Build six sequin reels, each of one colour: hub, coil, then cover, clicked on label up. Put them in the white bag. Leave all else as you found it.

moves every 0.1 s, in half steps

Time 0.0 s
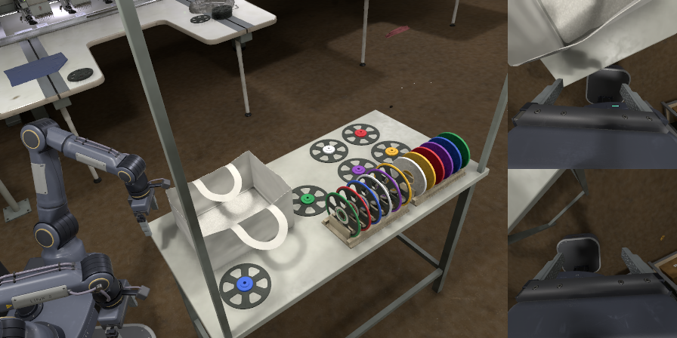C539 R387737388500600500501500400110e318658357 L384739484500600500501500400110e313658509

R497498499 L497498499
R497494499 L497494499
R497484499e500486500 L497484499e500486500
R498470501e503470501 L500470500e502470499
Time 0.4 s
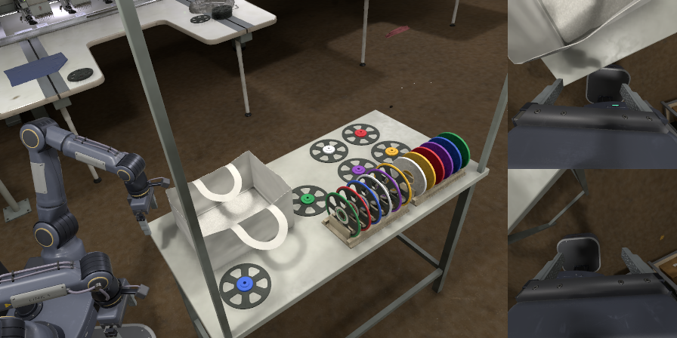C539 R387735388499600500501500400110e318658357 L384738484500600500501500400110e312657509

R500458500e503458501 L500456500e502458499
R500448500e500456500 L498448501e498456501
R497446499e498456501 L497446499e498456501
R497452499e500456500 L497454499e500458500
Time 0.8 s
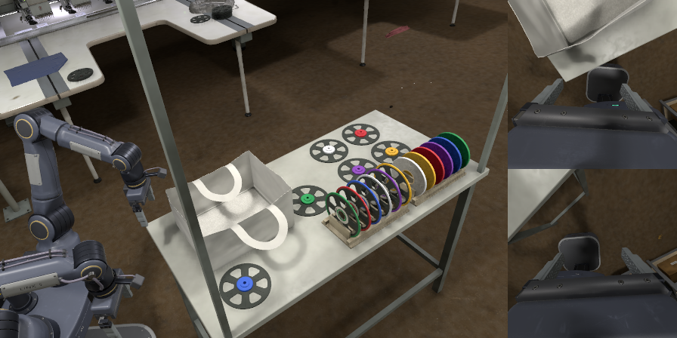C539 R387724388500600500501500400110e317649357 L384726484500600500501500400110e312648509

R497454499e500458500 L499454498e500456500
R500456500e502458499 L498456501e500458500
R498456501e500458500 L498456501e500456500
R497460499e501458502 L497460499e502458499
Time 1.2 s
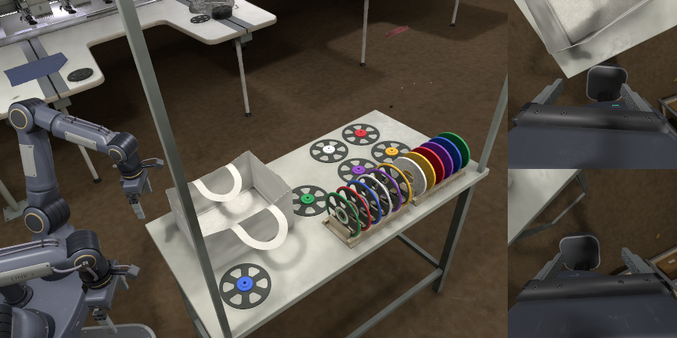C539 R387715388500600500501500400110e317640357 L384717484500600500501500400110e312640509

R497458499e500456500 L499456498e502456499
R497458499e502458499 L497456499e501458502
R497456499e502458499 L498458501e501458502
R498460501e503456501 L498462501e502456499
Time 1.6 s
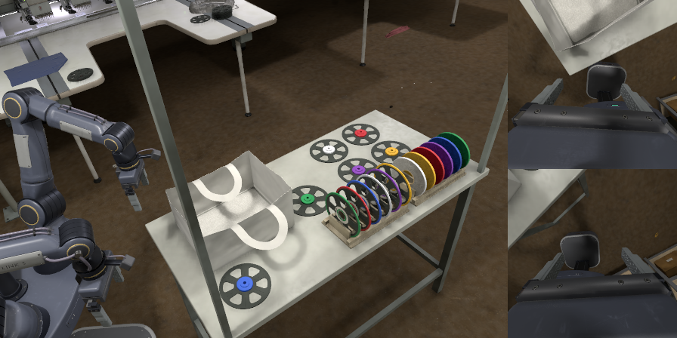C539 R387706388500600500501500400110e317631357 L384709484500600500501500400110e312631509

R498470501e504458502 L497472499e504458499
R497486499e504476502 L497484499e504476499
hold
hold
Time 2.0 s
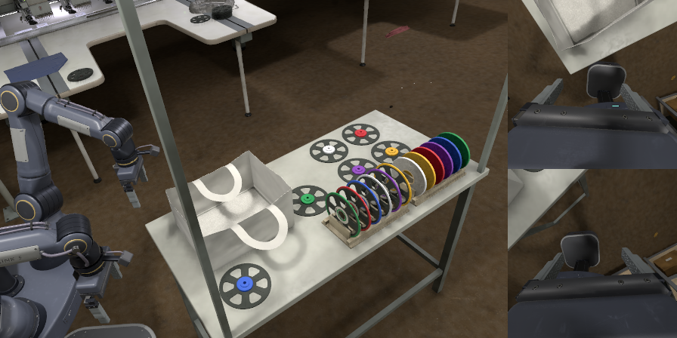C539 R387704388499600500501500400110e318625357 L384706484500600500501500400110e313625509

hold
hold
R498496489501500497500 L499496498499500496460
R496494476500500493500 L501496497499502491460
R490490449499502484500 L502492496500504483460
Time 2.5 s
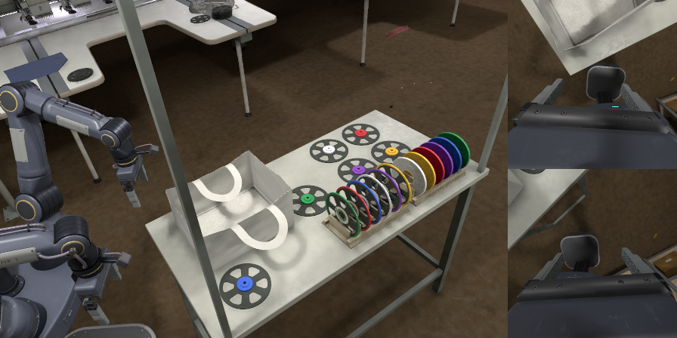C539 R387704385502600500501500400110e316625356 L384706484503600500501500400110e311625509

R486484425500502476500 L507488496499506474500
R483480403501502470500 L507482493498506465500
R482480391500502468500 L510480493499506462460
R483480396500504468500 L510480493498508461460
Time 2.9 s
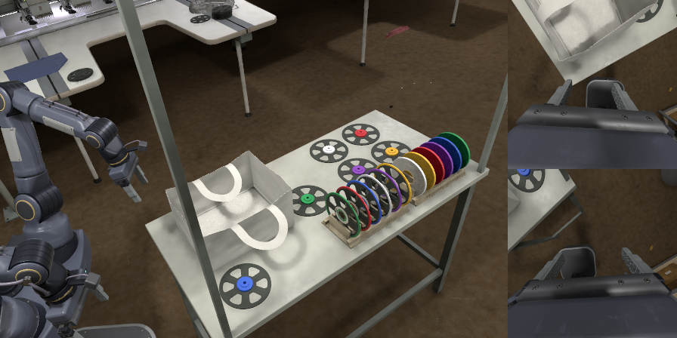C539 R384700367521598500499500400110e297625353 L386703483524597498496499400068e301625511

R484480402499504469500 L512480492498508461460
R488484429499502477500 L510480493498508461472
R492490452498500487500 L510480493498508461500
R495494479498500494500 L508480494498506465500
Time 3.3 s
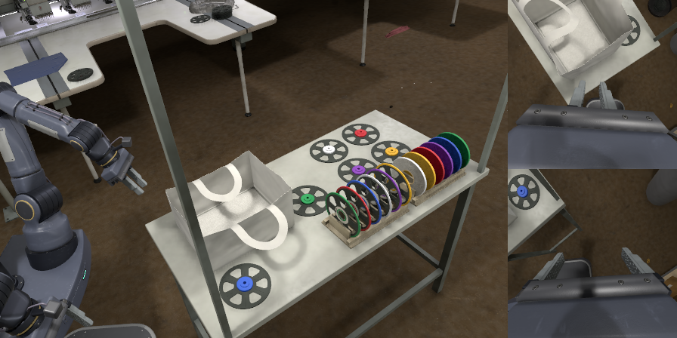C539 R382697352536593500498500400110e283627353 L388699481547588495491499400026e290626513

L507482496499506469500
L504486495499504477500
L501492497498502487500
hold
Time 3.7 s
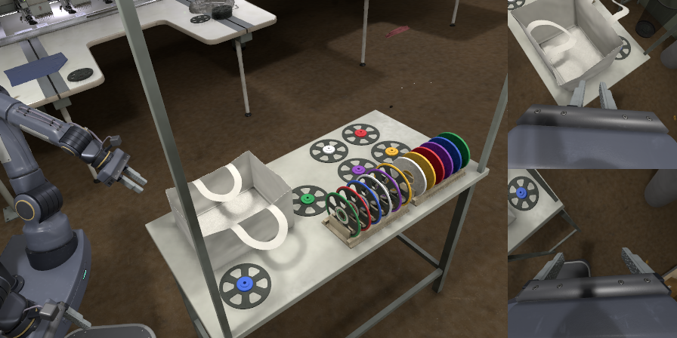C539 R381697351538593499498500400110e282627353 L389696480564577492487500401026e283628514

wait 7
L498498501
hold
hold
hold
B500501499
